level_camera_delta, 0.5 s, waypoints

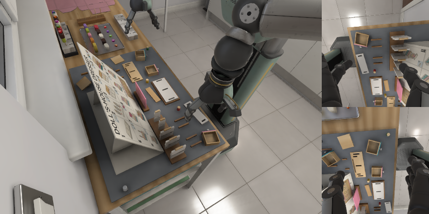R -70 467 799, 0 100 0, 89 0 46, 126, tips 0 -75 145, 23 74 147, 0 74 147, -23 74 147. L 165 468 318, 0 100 0, -95 0 -31, 98, tips 0 60 146, 23 -101 131, 0 -56 147, -23 -101 131. Base. Camera 1471, 4 81 58, 100 -5 0

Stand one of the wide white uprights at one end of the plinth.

R500500500 L485513483500533500469t500487499i500498498m500521500r500499499 B500500500
